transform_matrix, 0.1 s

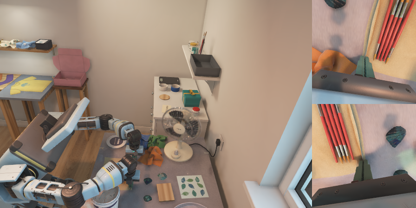R 672 -106 18, 4 10 -99, 100 0 4, 2. L 674 81 18, 3 -10 -99, -100 0 -3, 2. Base. Camera 786 -988 1129, 0 86 -52, 100 3 6
right matrix: -0.004 0.999 0.035 0.672 0.995 0.000 0.104 -0.106 0.104 0.036 -0.994 0.018; gripper: 0.002
left matrix: -0.008 -0.999 0.033 0.674 -0.995 0.005 -0.102 0.081 0.101 -0.034 -0.994 0.018; gripper: 0.002
base: 0.000 0.000 0.000

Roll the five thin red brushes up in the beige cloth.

right matrix: -0.010 0.996 0.090 0.669 0.995 0.000 0.101 -0.105 0.101 0.091 -0.991 0.025; gripper: 0.000
left matrix: -0.014 -0.996 0.088 0.671 -0.995 0.005 -0.104 0.081 0.104 -0.089 -0.991 0.025; gripper: 0.003
